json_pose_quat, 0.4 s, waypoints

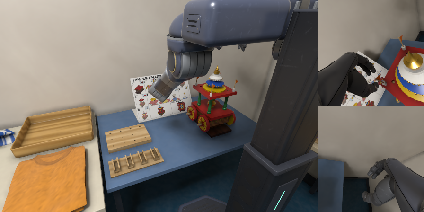R 513 -421 402, -1 0 -100, 87 -50 -1, 42, tips 15 18 124, 23 76 125, 6 75 125, -10 40 66, -21 39 60. L 486 -94 299, 5 -3 -100, -85 52 -5, 24, tips 15 -27 124, 24 -66 126, 6 -67 125, -10 -40 66, -21 -39 59. Base. Camera -343 458 625, 82 -30 -49, -35 -94 -2
{"right": {"position": [0.513, -0.421, 0.402], "rotation": [0.002, -0.866, -0.501, 0.003], "gripper": 0.042, "thumb": [0.015, 0.018, 0.124], "index": [0.023, 0.076, 0.125], "middle": [0.006, 0.075, 0.125], "ring": [-0.010, 0.040, 0.066], "little": [-0.021, 0.039, 0.060]}, "left": {"position": [0.486, -0.094, 0.299], "rotation": [0.014, -0.491, 0.871, -0.023], "gripper": 0.024, "thumb": [0.015, -0.027, 0.124], "index": [0.024, -0.066, 0.126], "middle": [0.006, -0.067, 0.125], "ring": [-0.010, -0.040, 0.066], "little": [-0.021, -0.039, 0.059]}, "base": [0.000, 0.000, 0.000]}

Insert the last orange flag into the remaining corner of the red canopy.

{"right": {"thumb": [0.015, 0.019, 0.124], "ring": [-0.010, 0.040, 0.065]}, "left": {"position": [0.486, -0.093, 0.319], "ring": [-0.010, -0.040, 0.065]}}
